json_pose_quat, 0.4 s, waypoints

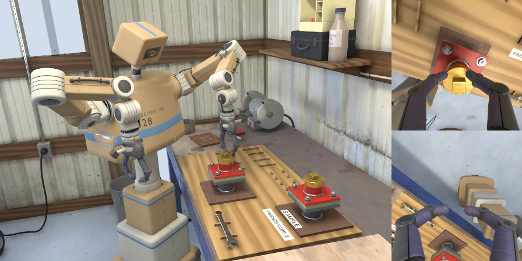R 302 -301 243, 0 0 -100, -100 0 0, 24, tips 0 -21 130, 0 20 130. L 354 165 192, 0 1 -100, 95 -32 0, 32, tips 0 24 146, 0 -24 147. Base. Camera 1110 -952 740, -61 73 -32, 78 62 -7
{"right": {"position": [0.302, -0.301, 0.243], "rotation": [0.001, -0.706, 0.708, 0.001], "gripper": 0.024, "thumb": [0.000, -0.021, 0.130], "index": [0.000, 0.020, 0.130]}, "left": {"position": [0.354, 0.165, 0.192], "rotation": [0.003, -0.812, -0.584, -0.001], "gripper": 0.032, "thumb": [0.000, 0.024, 0.146], "index": [0.000, -0.024, 0.147]}, "base": [0.000, 0.000, 0.000]}

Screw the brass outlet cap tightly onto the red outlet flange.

{"right": {"position": [0.301, -0.305, 0.242], "rotation": [0.002, -0.706, 0.708, 0.002], "gripper": 0.025}, "left": {"position": [0.337, 0.119, 0.192], "rotation": [0.004, -0.811, -0.585, -0.002], "gripper": 0.031, "index": [0.000, -0.023, 0.146]}, "base": [0.000, 0.000, -0.001]}
